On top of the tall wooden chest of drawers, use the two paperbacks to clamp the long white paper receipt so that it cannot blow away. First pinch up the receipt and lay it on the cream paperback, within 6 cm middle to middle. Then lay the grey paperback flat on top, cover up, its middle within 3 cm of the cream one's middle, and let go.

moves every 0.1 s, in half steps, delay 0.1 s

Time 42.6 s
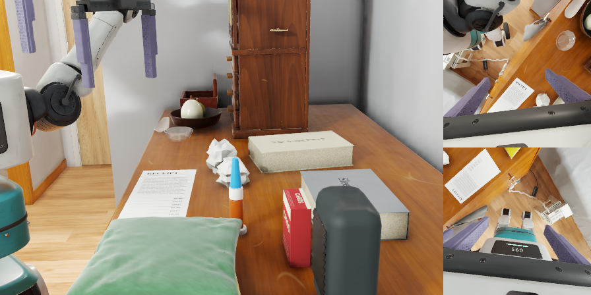C517 R419516415500600500430500429128e359484387 L452535479500600500570500572128e441498547

hold
L502502496500494500500
L503506492500486500500
L506510486500476500500
L511512479500468500500
L511514476500464500500
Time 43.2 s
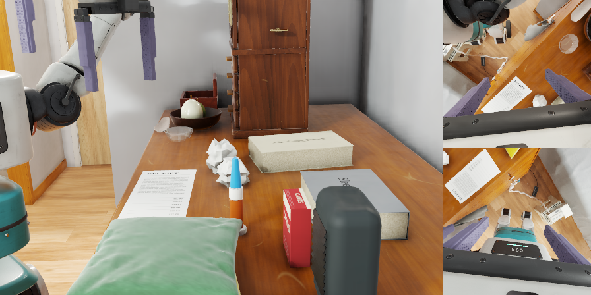C517 R419516415500600500430500429128e359484387 L454537477500600500557500582128e440495546

L513514475500462500500
L511514476500462500500e498484480
L511514476500462500496e514492482
L513516475501462499500e516496482
L513516475501462499493e521498481
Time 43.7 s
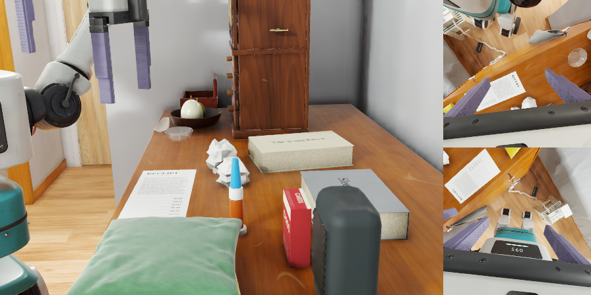C517 R419516415500600500430500429128e359484387 L457541470500600501524499597128e441491540

L511514476499462499500e526502484
L511514476499462499496e525502486
L514516477500462500500e521500481
L513514475500462500497e519500480
L511514476500462500500e521500481
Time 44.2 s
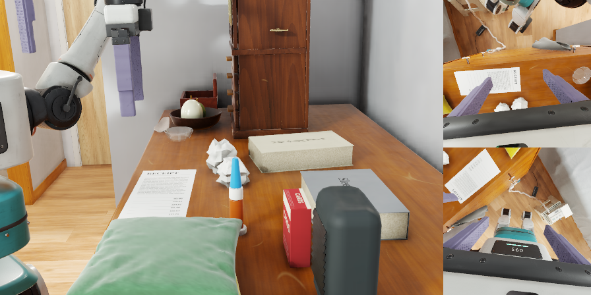C517 R419516415500600500430500429128e359484387 L460545464500600502491498600114e446491536

L511514476499464499495e518500481
L513514475499464499500e518500481
L513514475500462500495e518500478
L513516475500462500500e519502480
L511516476500462500494e525506480
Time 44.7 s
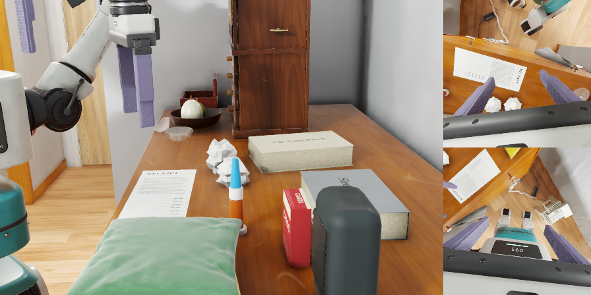C517 R419516415500600500430500429128e359484387 L463549457500600502456498590104e451491530

L511514476499462499500e521504478
L511514476500462497493e519506480
L511514476501462499500e517504477
L513514475500462500493e520506477
L513514475499462499500e525510480
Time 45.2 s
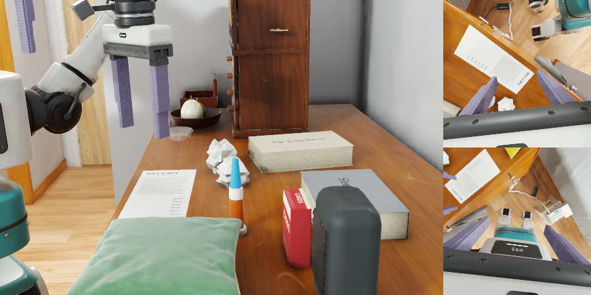C517 R419516415500600500430500429128e359484387 L467553450500600503425498566084e458492522

L511516476499462499492e525512480
L511516476500462500500e521510478
L511514476500462500492e517508477
L513514475500462497500e517508477
L511516476500462497487e517508477
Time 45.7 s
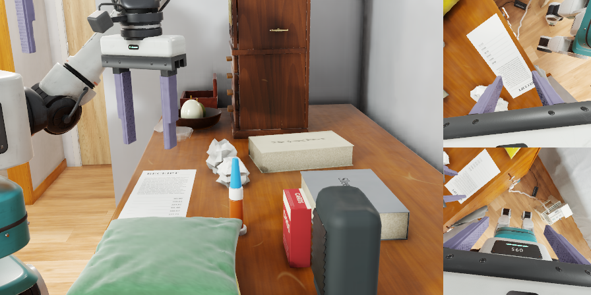C517 R419516415500600500430500429128e359484387 L470557444500600503407499538068e462494517

L511514476499462499500e515506478
L512514478499464499500e515508478
L509512481500470500500e514510479
L508510485500478500500e511508485
L505506490500486500500e506504492
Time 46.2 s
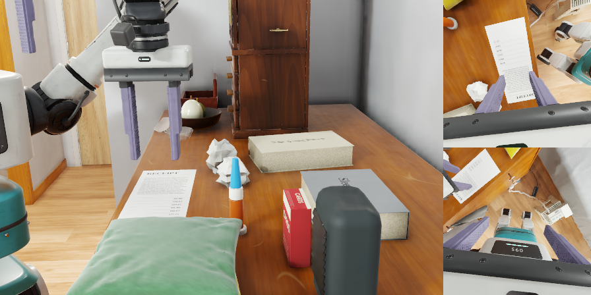C517 R419516415500600500430500429128e359484387 L473561438500600504400499505055e467497511

Le503502497
hold
hold
L500502500
L500520500
L501542501
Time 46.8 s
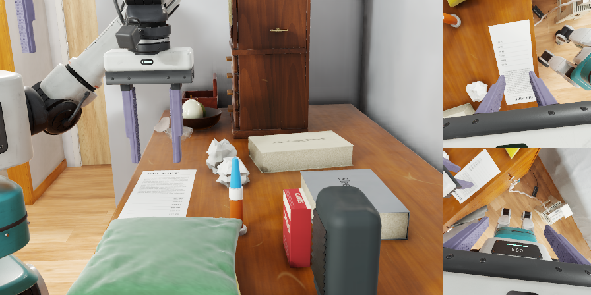C517 R419516415500600500430500429128e359484387 L473561437500600503400500502055e467497510

L503556500
L504560499
L501548499
L500532500
L499516501
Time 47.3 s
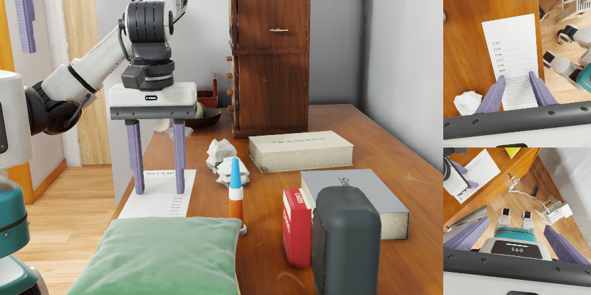C517 R419516415500600500430500429128e359484387 L473575437500600503400500502055e470500510

L499510501500500500460
L501510501501500501490
L500510500503500500490
L499510501503500500490
L499510501501500501490
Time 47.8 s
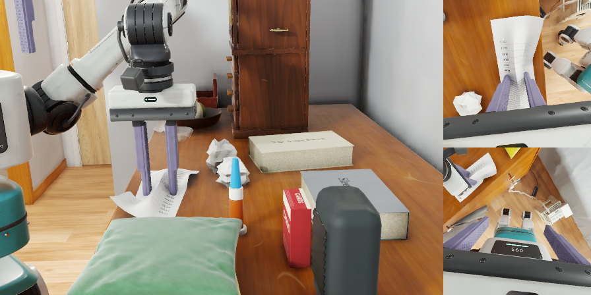C517 R419516415500600500430500429128e359484387 L473575437500600503400500502042e470500510

L500510503501500501490
L500510503501500499490
L500510503503500500490
L501510501501500501490
L501510501501500501490
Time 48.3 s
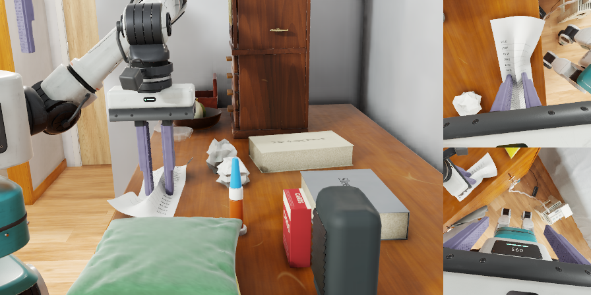C517 R419516415500600500430500429128e359484387 L473575437500600503400500502030e470500510

L500510503503500500490
L499510501503500500490
L500510503500500500494
L501510501500500500494
L501510501503500500494e506508497
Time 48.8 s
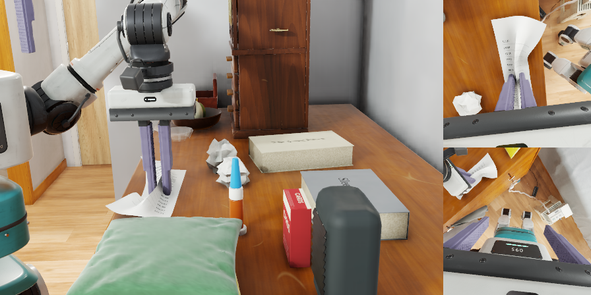C517 R419516415500600500430500429128e359484387 L473575437500600502400500502002e470500510

Le506506495
L501510501
hold
hold
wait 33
L501488501501502501500
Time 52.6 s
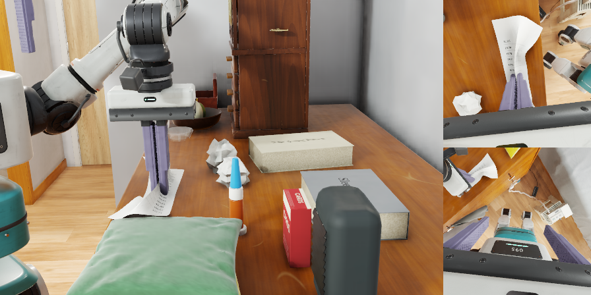C517 R419516415500600500430500429128e359484387 L473575437500600503400500502002e471501510

L501462501501504501500
L500428500501508499495
L501406501501512499500
L514404509500518500500
L530414518500526500500
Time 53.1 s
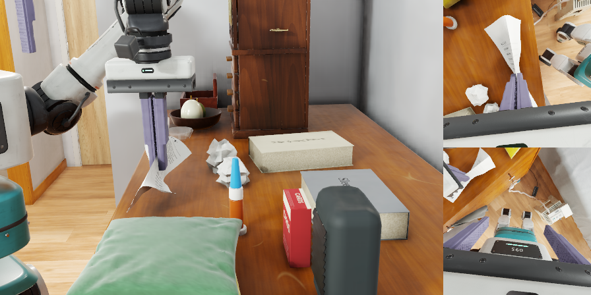C517 R419516415500600500430500429128e359484387 L473561438500600503400500508002e467497510

L548442529501532501500e505508509
L559470535503534500500e516520512
L566490540501536499500
L569498540501536499500
L567502542501536499500
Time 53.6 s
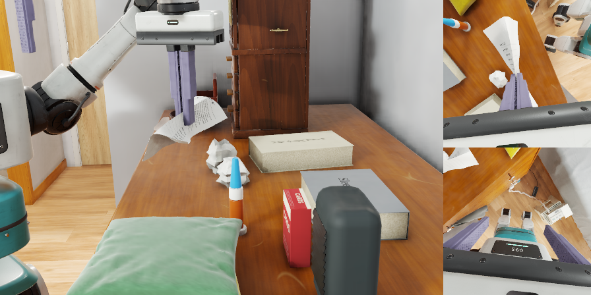C517 R419516415500600500430500429128e359484387 L486547445501600503407500536002e469500514

L566502540503536497500
L566500540504536499500
L569500540503538500500e504508507
L569502540501538499500
L566500540501536499500
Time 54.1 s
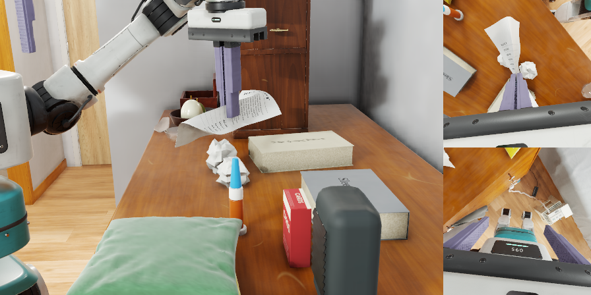C517 R419516415500600500430500429128e359484387 L507548457502600504427499568002e472505518

L566500540504536499500e502502496
L569500540503538497500e500498494
L567498539503538497500
L566500540501536499500
L565502539503536500500
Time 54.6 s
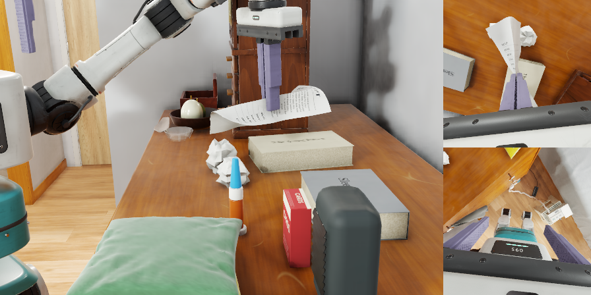C517 R419516415500600500430500429128e359484387 L525547468504600505454497589002e474506515

L560502537504534499500
L548500529503526497500
L533500519501518499500
L517500509501510499500
L506500503
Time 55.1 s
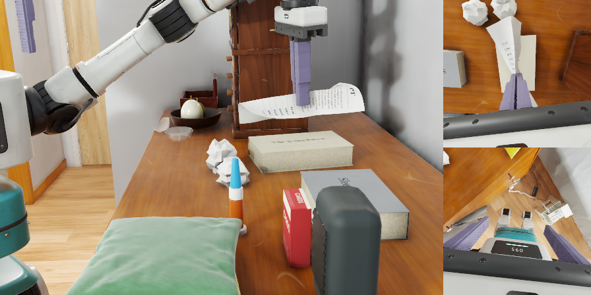C517 R419516415500600500430500429128e359484387 L538548476505600505476496597002e476508511

hold
hold
L501520499
L501542499501500501500
L500554500
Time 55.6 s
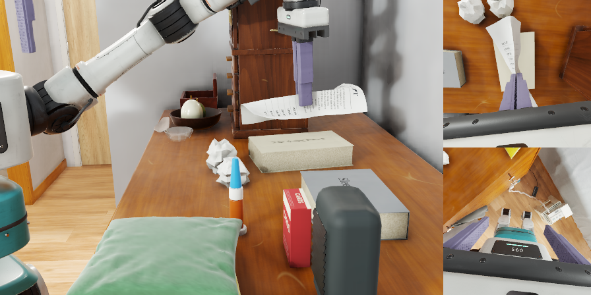C517 R419516415500600500430500429128e359484387 L538551476506600506477496597002e476509512

L500554500501500501500
L499550501503500503500
L500544500503500503540
L500530497501502501540
L501522499499502501540
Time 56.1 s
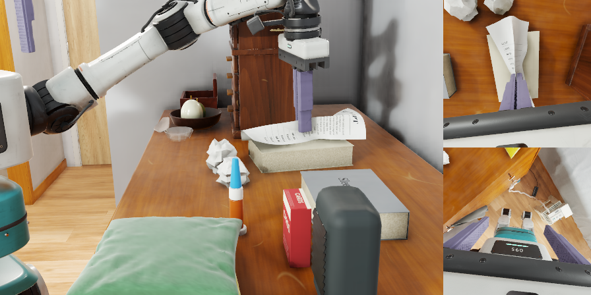C517 R418515415500600500430500429128e359484387 L538561477505600508477493597002e477512515

L500504500499500501540
L497496500500500500533
L499498499500500500500
hold
hold
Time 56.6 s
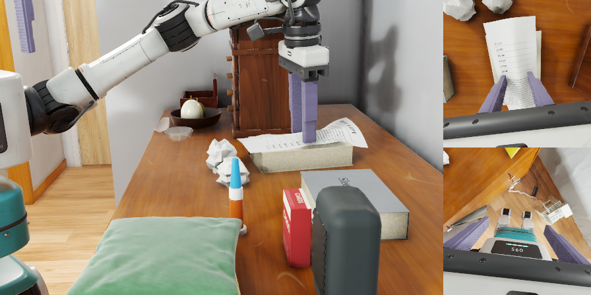C517 R419516415500600500430500429128e359484387 L538564476504600508477493597059e478513516

hold
hold
hold
hold
hold
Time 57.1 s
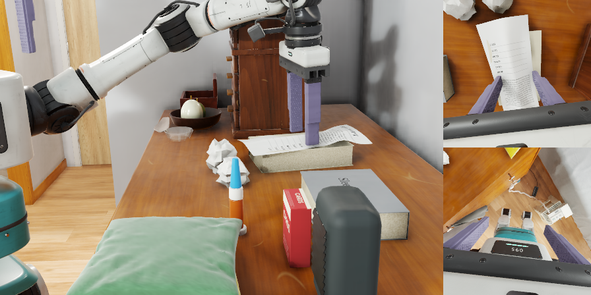C517 R419516415500600500430500429128e359484387 L538564476504600508477493597070e478513516

hold
L500474500e500498492
L501448499499498501508
L502434485494490500500
L503434470492482500519
L503460459489474499500
